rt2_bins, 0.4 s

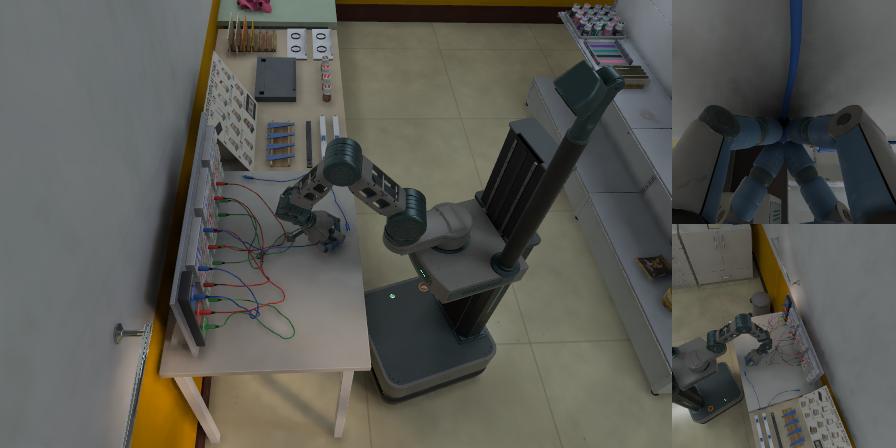R 368 -149 825, -60 5 -80, -61 -66 43, 6, tips 0 -16 155, 16 0 156, 0 9 153, -10 0 153. Base. Camera 752 764 2189, -23 -57 -79, -94 33 4

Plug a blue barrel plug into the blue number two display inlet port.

0 129 128 131 128 128 130 255 128 128 128 128 128 128 128 128 128 128 128 128 128 128 128
